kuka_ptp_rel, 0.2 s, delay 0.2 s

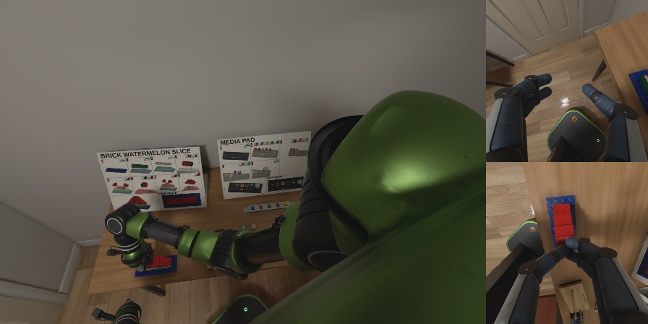R joints -30 19 74 34 -106 71, 476 63 971, 6 -4 -100, 81 -58 7, 0, tips 0 -5 145, 12 7 146, -12 5 147. L joints -16 -33 122 -4 -48 125, 364 228 986, 37 49 -79, 56 -80 -24, 46, tips 0 32 145, 12 -31 147, -12 -31 147. Torso joints 816. Base. Camera 87 -50 1815, 45 -42 -79, -68 -74 0

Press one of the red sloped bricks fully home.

R: PTP_REL {A1 0.08, A2 0.24, A3 -1.48, A4 -0.17, A5 0.97, A6 -0.76}
R: SET_thumb({thumb_x 0.0, thumb_y -6.0, thumb_z 3.7})
R: SET_index({index_x 0.0, index_y 4.7, index_z 2.3})
R: SET_middle({middle_x 0.0, middle_y 4.9, middle_z 2.7})
L: PTP_REL {A1 0.02, A2 0.10, A3 -0.06, A4 0.03, A5 -0.07, A6 -0.03}
L: GRIP(46.4)
